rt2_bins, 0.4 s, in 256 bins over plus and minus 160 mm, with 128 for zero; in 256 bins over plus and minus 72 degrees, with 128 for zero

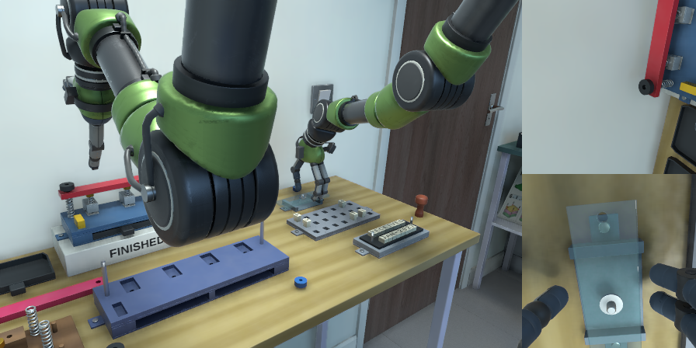R 663 -351 39, 0 0 -100, -100 0 0, 61, tips 0 -40 145, 12 38 146, -12 38 147. L 636 221 302, 83 0 -55, -55 0 -83, 126, tips 0 75 145, 12 -74 147, -12 -74 147. Base. Camera -135 384 471, 77 -55 -34, -58 -82 2

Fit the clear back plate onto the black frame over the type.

0 128 127 120 128 128 128 132 128 128 128 128 128 128 128 128 128 128 128 128 128 128 128 0 128 128 128 128 128 128 128 128 128 128 128 128
